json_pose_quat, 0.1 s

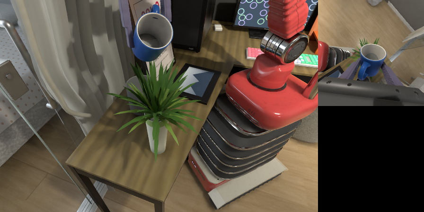R 627 56 1188, 5 27 -96, 100 -6 3, 77. Camera 776 452 1383, -28 -65 -70, -91 41 -2
{"arm": {"position": [0.627, 0.056, 1.188], "rotation": [0.081, -0.720, -0.680, -0.111], "gripper": 0.077}}

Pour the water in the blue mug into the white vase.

{"arm": {"position": [0.620, 0.067, 1.185], "rotation": [0.089, -0.704, -0.699, -0.094], "gripper": 0.067}}
